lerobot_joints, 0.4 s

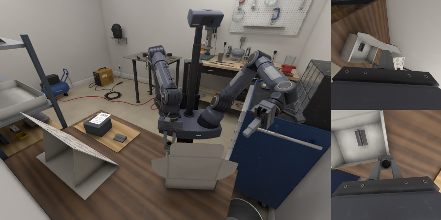R joints -46 20 -31 100 -17 56 26, 472 -133 132, 25 -2 -97, -4 -100 1, 27. L joints 4 12 4 87 36 51 15, 556 150 289, 53 -69 -50, 30 -40 87, 0. Torso joints 441. Base. Camera 986 -113 640, -84 -7 -53, -9 100 1
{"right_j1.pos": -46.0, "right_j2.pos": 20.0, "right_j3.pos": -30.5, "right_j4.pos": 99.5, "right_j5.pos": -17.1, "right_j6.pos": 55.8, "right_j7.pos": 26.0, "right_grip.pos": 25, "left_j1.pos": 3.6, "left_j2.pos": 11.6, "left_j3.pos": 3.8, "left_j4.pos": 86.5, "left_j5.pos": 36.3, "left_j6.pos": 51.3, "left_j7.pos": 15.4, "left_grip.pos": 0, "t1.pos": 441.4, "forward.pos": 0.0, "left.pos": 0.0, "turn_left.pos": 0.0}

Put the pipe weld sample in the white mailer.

{"right_j1.pos": -44.6, "right_j2.pos": 35.4, "right_j3.pos": -25.7, "right_j4.pos": 82.0, "right_j5.pos": -11.0, "right_j6.pos": 59.5, "right_j7.pos": 25.8, "right_grip.pos": 13, "left_j1.pos": 3.6, "left_j2.pos": 11.6, "left_j3.pos": 3.8, "left_j4.pos": 86.6, "left_j5.pos": 36.4, "left_j6.pos": 51.3, "left_j7.pos": 15.2, "left_grip.pos": 0, "t1.pos": 442.3, "forward.pos": 0.1, "left.pos": 0.1, "turn_left.pos": 0.0}
